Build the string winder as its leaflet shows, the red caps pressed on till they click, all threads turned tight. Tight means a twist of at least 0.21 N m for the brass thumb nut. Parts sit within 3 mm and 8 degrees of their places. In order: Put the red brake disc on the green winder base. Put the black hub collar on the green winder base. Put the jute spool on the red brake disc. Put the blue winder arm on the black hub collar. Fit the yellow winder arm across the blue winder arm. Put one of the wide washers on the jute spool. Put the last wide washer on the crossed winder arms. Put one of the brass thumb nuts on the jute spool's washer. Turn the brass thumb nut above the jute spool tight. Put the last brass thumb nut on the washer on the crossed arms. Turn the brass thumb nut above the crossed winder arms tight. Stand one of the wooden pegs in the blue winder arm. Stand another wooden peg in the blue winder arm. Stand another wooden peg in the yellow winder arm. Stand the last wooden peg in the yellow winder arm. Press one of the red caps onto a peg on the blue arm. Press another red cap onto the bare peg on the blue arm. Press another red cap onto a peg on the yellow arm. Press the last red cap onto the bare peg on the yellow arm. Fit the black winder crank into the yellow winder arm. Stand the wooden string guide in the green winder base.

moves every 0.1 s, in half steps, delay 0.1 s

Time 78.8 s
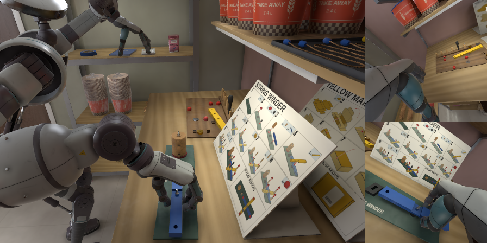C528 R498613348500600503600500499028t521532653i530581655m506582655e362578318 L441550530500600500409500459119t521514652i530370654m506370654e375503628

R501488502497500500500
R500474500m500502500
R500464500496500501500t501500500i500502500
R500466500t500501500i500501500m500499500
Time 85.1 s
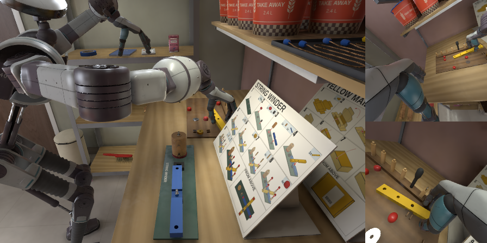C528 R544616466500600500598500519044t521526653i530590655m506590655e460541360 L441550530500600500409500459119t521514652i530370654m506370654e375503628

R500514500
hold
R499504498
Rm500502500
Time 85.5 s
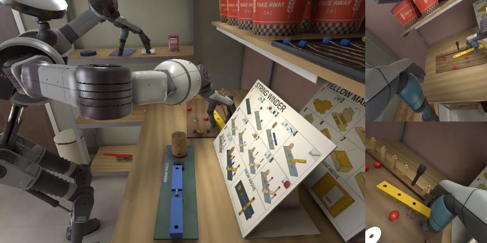C528 R543619465500600500598500519043t521526653i530590655m506589654e460541360 L441550530500600500409500459119t521514652i530370654m506370654e375503628

hold
hold
hold
Rm500501501
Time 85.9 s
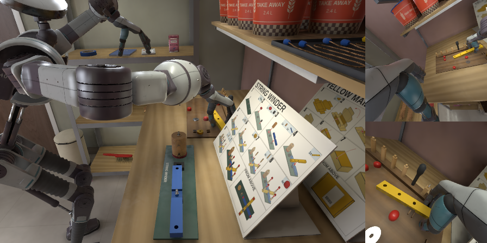C528 R543619465500600500598500519044t521526653i530590655m506590654e460541360 L441550530500600500409500459119t521514652i530370654m506370654e375503628

hold
Rt500503500i499495499m500498500
Rt500505500i499493500m500495500
Rm500495500
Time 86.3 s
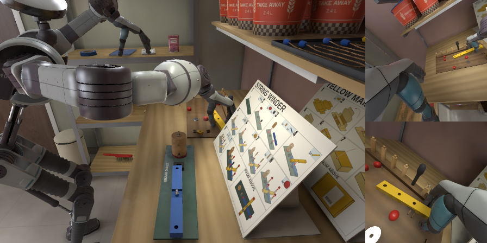C528 R543619465500600500598500519041t521527653i530588655m506590655e460541360 L441550530500600500409500459119t521514652i530370654m506370654e375503628

Rt500504500i500495500m500495500
Rt500503500i500494500m500495500
Rt500503500i500493500m500495500
Rt500504500i500494500m500495500
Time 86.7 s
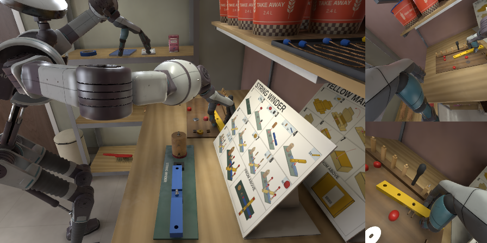C528 R544619465500600500598500519030t521531653i529581655m506583655e460541360 L441550530500600500409500459119t521514652i530370654m506370654e375503628

Rt500499500i500500499m500495500
Rm500495500
Rm500495500
Rt501513497i500490498m500497498
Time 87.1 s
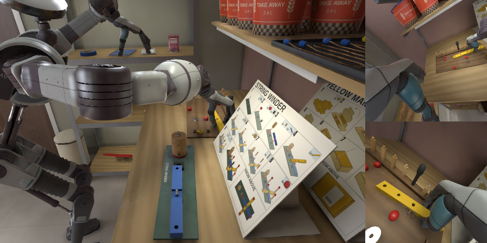C528 R544619465500600500598500519028t521530653i530580654m506578655e460541360 L441550530500600500409500459119t521514652i530370654m506370654e375503628

Rt502527493i500482496m500494497
Rt504537487i500476492m501490495
hold
Ri499476491m501489495
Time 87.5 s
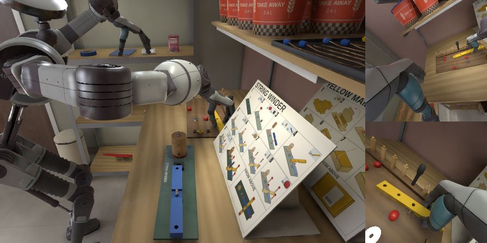C528 R543619465500600500598500519023t522534653i530578655m506578654e460541360 L441550530500600500409500459119t521514652i530370654m506370654e375503628

hold
Rt503534488
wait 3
Re500518497 Le500500500
Re499530496 Le500500500
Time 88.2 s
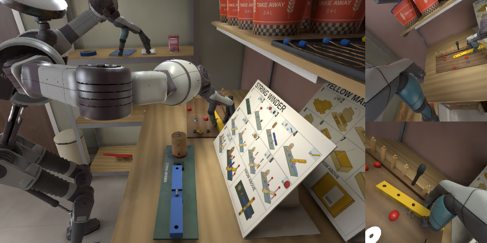C528 R543619465500600500598500519023t521534653i530578655m506578654e460542360 L441550530500600500409500459119t521514652i530370654m506370654e375503628

Re498534494
Re498530497 Le497496500
R500500500e499530498
Re498524497
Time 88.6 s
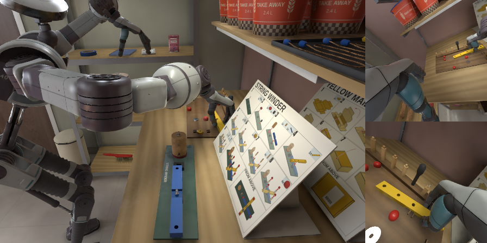C528 R543619465500600500598500519023t521534653i530578655m506578654e460549359 L441550530500600500409500459119t521514652i530370654m506370654e375502627

Re499532498
Re498530497
Re498522497
hold
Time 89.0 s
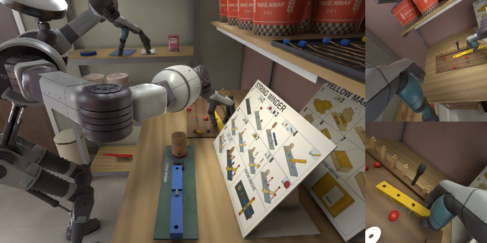C528 R543619466500600500598500519023t521534653i530578655m506578654e459555359 L441550530500600500409500459119t521514652i530370654m506370654e375503627

R502498499
hold
R500500500
hold
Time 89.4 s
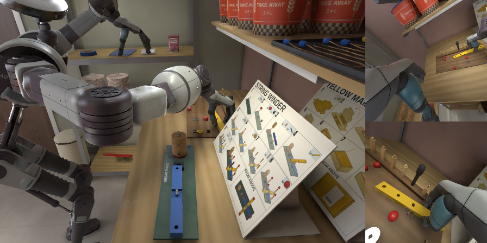C528 R544619465500600500598500519023t521534653i530578655m506578654e459555359 L441550530500600500409500459119t521514652i530370654m506370654e375503627

hold
R500492500
R500482500t505534488
R499464498500498500500e498472497
R497448492500496500500e493454490
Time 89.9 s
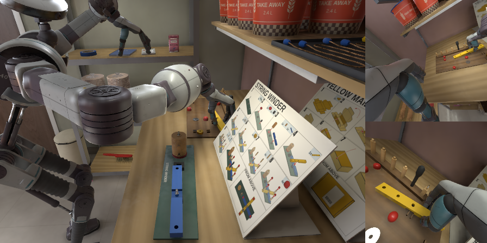C528 R543615465500600500598500520023t521534653i530578655m506578654e459552358 L441550530500600500409500459119t521514652i530370654m506370654e375503627

R489432483500488500500e481442479
R477428470498478501500e469446466
R466424458500470500500e451460449 Le499494498
R456436446500464500500
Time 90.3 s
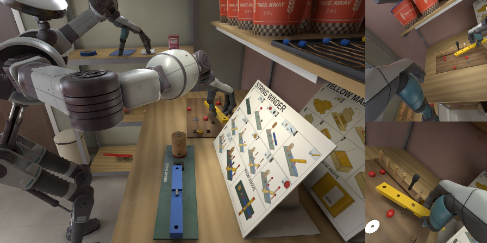C528 R539600460500600500594500534023t521534653i530578655m506578654e453542351 L441550530500600500409500459119t521514652i530370654m506370654e375503627

R456448436501460502500
R458456429501456502500
R463470422500456503500
R470478415500456503500
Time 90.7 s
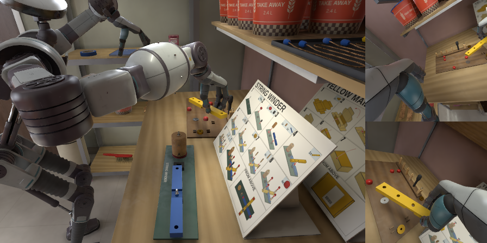C528 R531591445501600500580500561023t521534653i530578655m506578654e438544339 L441550530500600500409500459119t521514652i530370654m506370654e375503628

R477486407500458503500
R482492401501460502500i500475490m500489496
R485498398500462503500
R487502394500464503500
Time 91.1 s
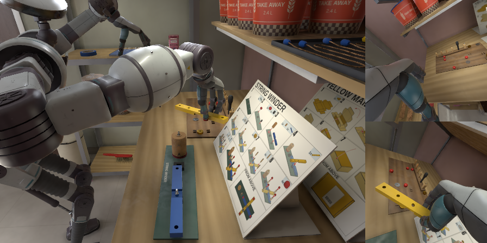C528 R526588425501600500558499581023t521534653i531578655m506578654e426548330 L441550530500600500409500459119t521514652i530370654m506370654e375503628

R486508393500464503500
R484510391498466501500
R483512392498466501500
R480514392500468503500
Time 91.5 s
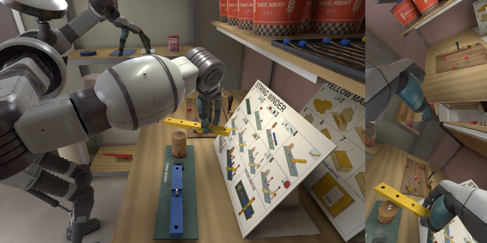C528 R523590402501600500536499593023t521534653i531578655m506578654e417552326 L441550530500600500409500459119t521514652i530370654m506370654e375503628

R476518390500468503500e473506488
R474520391497470502500e474504489 Le503504500
R470524392497472502500e474506489
R468530396497472502500e478508491
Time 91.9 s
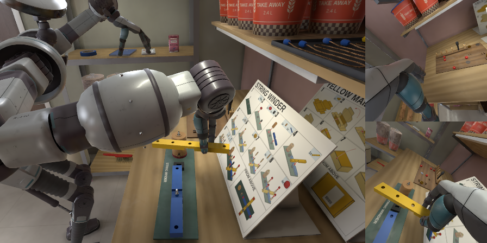C528 R518594380501600500515499599023t521534653i531577655m506578654e411554323 L441550530500600500409500459119t521514652i530370654m506370654e375503628

R470528405498474501500
R469532418497478502500
R474530434498484504500
R479524450498488504500
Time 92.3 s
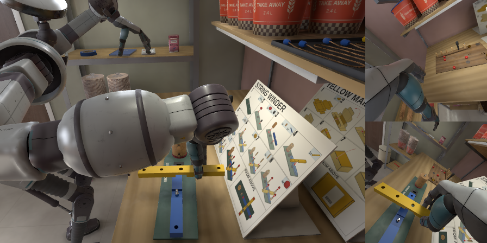C528 R512600362501600501499499600023t521534653i531577655m506578654e407555322 L441550530500600500409500459119t521514652i530370654m506370654e375503628

R485518464498492501500
R490512477498494501500
R493506488
R498502497t506534489i498475490
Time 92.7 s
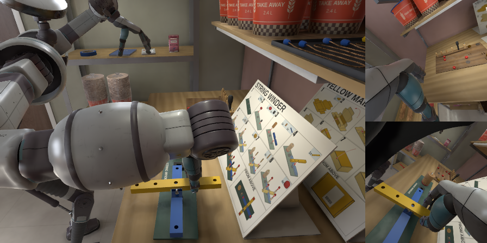C528 R510603357500600501494499600023t521534653i531577655m506578654e405556321 L441550530500600500409500459119t521514652i530370654m506370654e375503628

hold
hold
R500500500
hold
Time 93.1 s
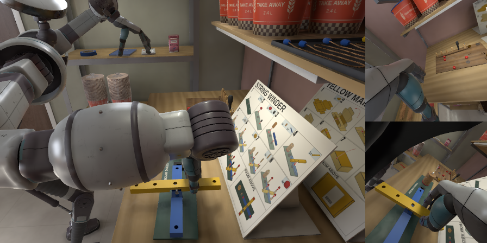C528 R510603357500600500494500600023t522533653i531577655m506577654e405556321 L441550530500600500409500459119t521514652i530370654m506370654e375503628

hold
R500500500
R501504502
R504508502498500501500
R504510502
R502510503
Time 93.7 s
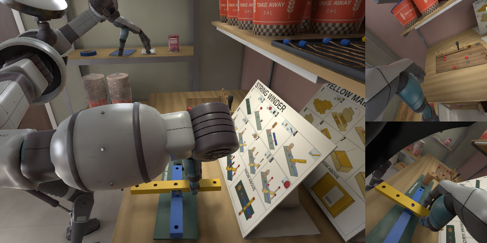C528 R510605357499600499494500600023t522533653i531577655m506577654e406556321 L441550530500600500409500459119t521514652i530370654m506370654e375503628

R501510502501500502500
R501510502
R500512500500500503500
R500512500
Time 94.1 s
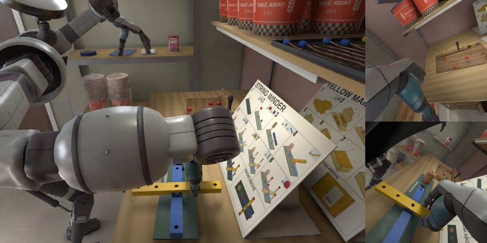C528 R510607357498600500494500600023t522533653i531577655m506577654e407556322 L441550530500600500409500459119t521514652i530370654m506370654e375503628

R500510500
R500508500
hold
hold
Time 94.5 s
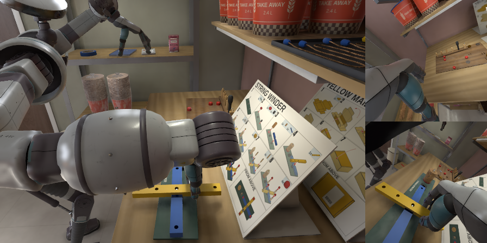C528 R510609357498600500494500600023t522533653i531577655m506577654e407556322 L441550530500600500409500459119t521514652i530370654m506370654e375503628

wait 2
R499502498
R500504497
R500506497
R500508500
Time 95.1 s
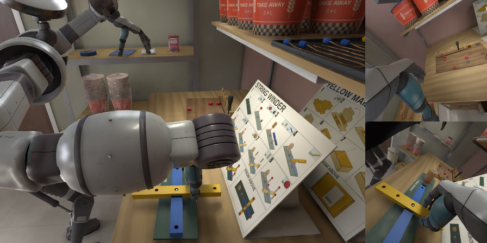C528 R510610357498600500494500600023t522533653i531577655m506577654e407556322 L441550530500600500409500459119t521514652i530370654m506370654e375503628

R500510500
R500508500
R500508500t505535488i498474489m500490496
R500508500
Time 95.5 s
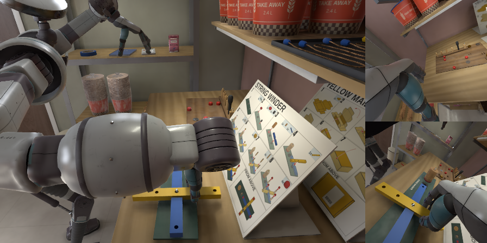C528 R510612357498600500494500600023t522533653i531577655m506577654e407556322 L441550530500600500409500459119t521514652i530370654m506370654e375503628

R500508500
R500508500
R500508500
R500506500
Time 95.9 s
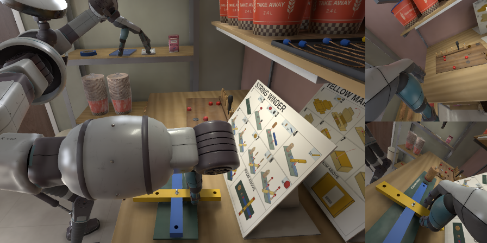C528 R510613357498600500494500600023t522533653i530577654m505577654e407556322 L441550530500600500409500459119t521514652i530370654m506370654e375503628

hold
R500500500
hold
hold
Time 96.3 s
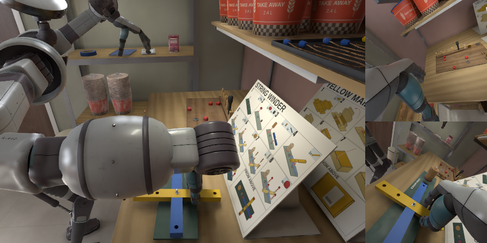C528 R510613357498600500494500600023t522533653i530577654m505577654e407556322 L441550530500600500409500459119t521514652i530370654m506370654e375503628

hold
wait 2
R499500498t504527492i499480493m501493497
Rt501509498i499493498m500498499
R500498500t500499500i500501500m500501500
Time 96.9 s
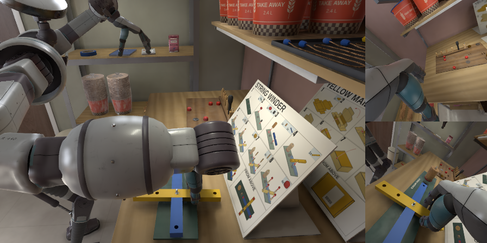C528 R510613357498600500494500600024t522533653i530577655m506577654e407556322 L441550530500600500409500459119t521514652i530370654m506370654e375503628

hold
R500498500m500501500
R500496500t500500499i500501500m500501500
R500490500t500498500i500503500m500503500
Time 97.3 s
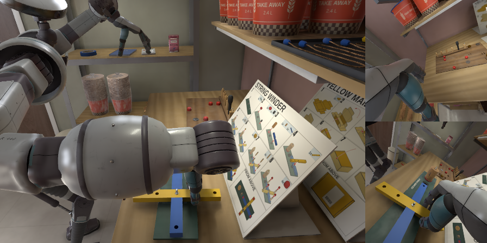C528 R510613357498600500494500600028t522531654i530579655m506579655e407556322 L441550530500600500409500459119t521514652i530370654m506370654e375503628

R500484500t500497500m500504500
R500466500m500502500
R500450500500500497500t500501500i500502500m500502500
R500454500t500503500
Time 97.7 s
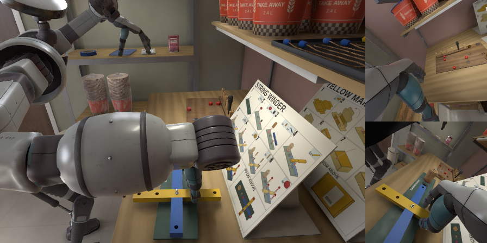C528 R510607357498600500494500600033t522528653i530582655m505582655e407556322 L441550530500600500409500459119t521514652i530370654m506370654e375503628

R498470501500500497500
R498486501t500502500
hold
Rt499501500
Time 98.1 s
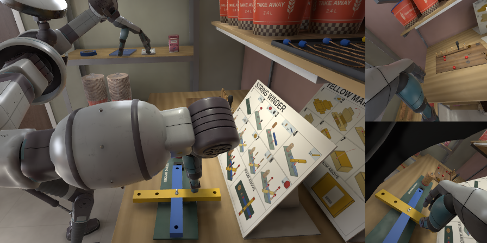C528 R510602357500600500494500600031t522531653i530583655m505583655e406557321 L441550530500600500409500459119t521514652i530370654m506370654e375503628

Ri499500500
hold
Rt500496501i499507502m500496497
Rt500482503i497522503m501481483
Rt500466501i494536500m502471461
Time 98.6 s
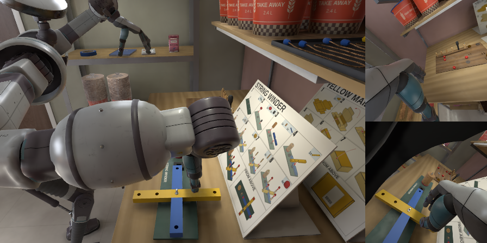C528 R510602357500600500494500600036t521527655i529592657m506577650e406557321 L441550530500600500409500459119t521514652i530370654m506370654e375503628

Rt500461498i493535497m502478453
Rt501470496i495525495m502490458
Rm501498479
Rt500494498m501498492
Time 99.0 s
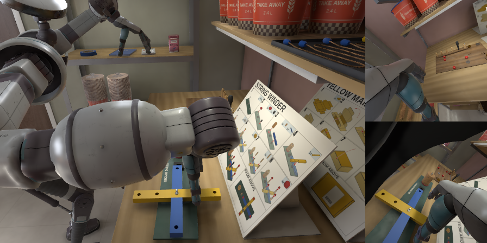C528 R510602357500600500494500600082t522488652i522627654m508554597e406557321 L441550530500600500409500459119t521514652i530370654m506370654e375503628

Rm500500496
Rm500501496
hold
hold
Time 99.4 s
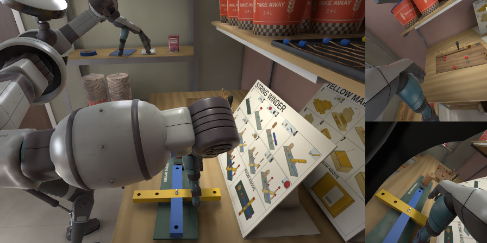C528 R510602357500600500494500600084t521486652i522627654m508554593e406557321 L441550530500600500409500459119t521514652i530370654m506370654e375503628

hold
R503498508t500508502i499497501
R506496521t500512502i499494501
R512496541500498500500t500514501i499491500
R515498562500496500500t500513500i500490500
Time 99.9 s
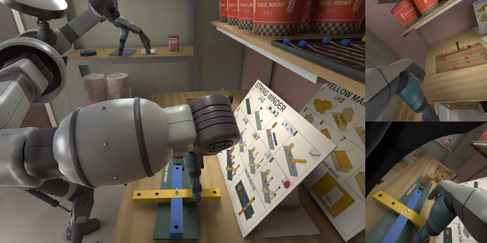C528 R511601361500600500494500600069t522497654i521619656m508554593e408556322 L441550530500600500409500459119t521514652i530370654m506370654e375503628

R515502585500494500500t500510500i500493499
R514508603500492500500t500510500i500493499
R513512616500490500500t500509498i500492499
R511516620500490500500t501510492i500490496
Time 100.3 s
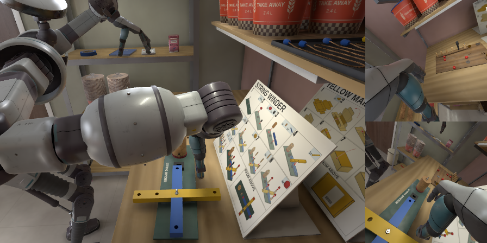C528 R514603382499600499488501599051t522510653i521609654m508554593e416553325 L441550530500600500409500459119t521514652i530370654m506370654e375503628

R510518621502490499500t502511485i501490490
R509518620502488499500t502510482i502490486
R509516620503488500500t501507487i503491485
R510514621503488500500t500507494i502491490
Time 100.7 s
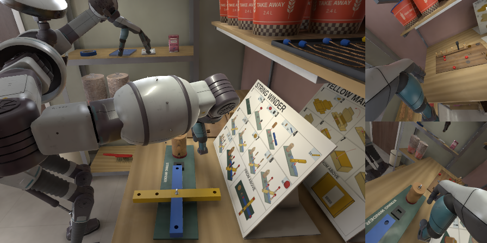C528 R516606408499600499480501598031t524523635i524594640m508554593e427548331 L441550530500600500409500459119t521514652i530370654m506370654e375503627

R508514622502490499500t500510497i499498505m500500499e564484541 Le498500501
R508514622502490499500t500501499i499502501m500500501e565488546
R507516621502488499500t501500500i500499498m500500501e567486552
R510510621502486499500i501500493e572480558
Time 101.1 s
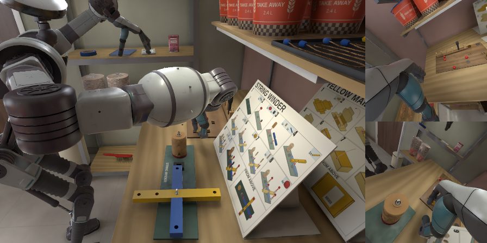C528 R517609434499600499472501596024t524528633i524592639m508554593e442545341 L441550530500600500409500459119t521514652i530370654m506370654e375503627

R507510621502486499500i501498496e572484564
R507508621502486499500t500502500m500500499e571486569
R504512618502486499500t499500500i500498500e569488573
R505512615502484499500e564488577
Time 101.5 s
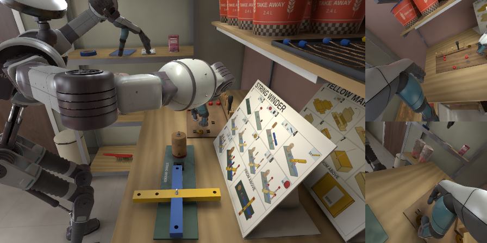C528 R519612460500600499462501592023t524528633i525590635m508554593e457541356 L441550530500600500409500459119t521514652i530370654m506370654e375503627

R500518601502486499500t500499500e555494571
R496518586502488499500e545498562
R493518566502490499500e532502548
R491516550500492500500e525504536
